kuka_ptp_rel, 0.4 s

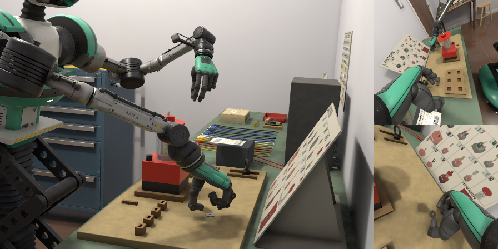R joints 96 44 -113 81 87 -29 13, 617 -173 28, -3 4 -100, 87 49 0, 19, tips 17 23 106, 17 71 108, 6 44 74, -10 40 66, -21 39 60. L joints 49 59 -17 99 100 -95 -31, 466 283 236, -15 -8 -99, -45 89 0, 44, tips 15 -17 124, 24 -76 126, 6 -77 125, -10 -40 66, -21 -39 60. Torso joints 222. Base. Camera 800 -1215 438, -23 95 -19, 97 24 4

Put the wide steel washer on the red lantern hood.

R: PTP_REL {A1 -1.73, A2 -0.82, A3 0.18, A4 -1.57, A5 -0.16, A6 1.14, A7 -0.56}
R: GRIP(18.2)
L: GRIP(44.2)
